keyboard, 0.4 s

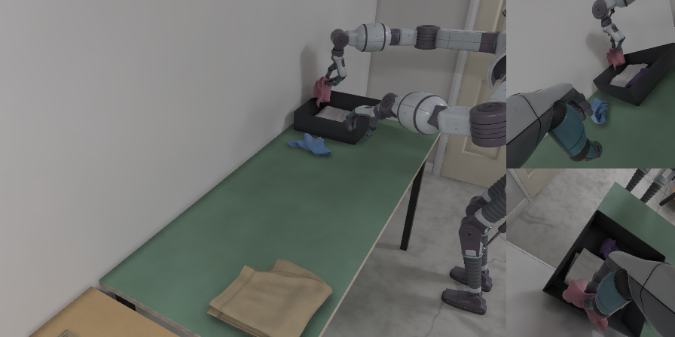R 393 879 2338, -54 77 36, 63 64 -43, 0, tips 22 44 153, 29 62 155, 6 60 153. L 448 897 1760, -16 97 21, 59 26 -76, 60, tips 21 -17 153, 30 -98 154, 6 -98 155. Base. Camera 1905, -1 52 85, 100 2 0

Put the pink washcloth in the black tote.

R> a14 f46 w10 i1 j2
